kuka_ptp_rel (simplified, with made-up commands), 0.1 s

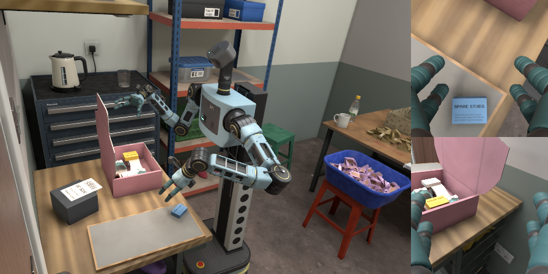R joints 4 17 37 125 -90 86 -140, 455 -277 213, 66 74 -14, 75 -64 16, 112, tips 19 -66 131, 19 66 131, -19 66 131, -19 -66 131. L joints -14 68 21 124 -88 80 -121, 415 297 92, 28 -44 -85, -84 -54 0, 74, tips 18 45 132, 19 -45 131, -19 -45 131, -19 45 131. Torso joints 713. Base. Camera 768 1183 823, -43 -78 -45, -90 43 9

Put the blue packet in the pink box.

R: PTP_REL {A1 0.02, A2 0.01, A3 -0.01, A4 -0.08, A5 0.00, A6 0.00, A7 -0.03}
L: PTP_REL {A1 -0.86, A2 -0.86, A3 0.99, A4 -1.02, A5 -0.18, A6 0.50, A7 -1.78}
L: GRIP(74.5)
